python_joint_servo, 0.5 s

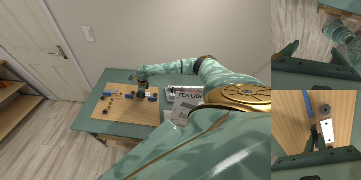R joints 64 63 -83 104 97 -88 23, 414 -339 936, 1 0 -100, 71 -70 1, 15. L joints 108 68 -87 127 148 -124 59, 345 290 1196, 0 0 -100, -70 -72 0, 110. Torso joints 430. Base. Head -37 49. Camera 101 -48 1465, 53 -40 -75, -60 -80 0
right.servo_j([1.117, 1.094, -1.455, 1.810, 1.699, -1.531, 0.399])
right.gripper.move(0.015)
left.servo_j([1.890, 1.194, -1.524, 2.215, 2.580, -2.162, 1.024])
left.gripper.move(0.110)
torso.move(0.430)
base.move(0.000, 0.000, 0.000)
head.move(-0.648, 0.849)

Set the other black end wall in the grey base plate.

right.servo_j([1.275, 1.351, -1.399, 1.998, 1.964, -1.732, 0.592])
right.gripper.move(0.000)
head.move(-0.647, 0.849)
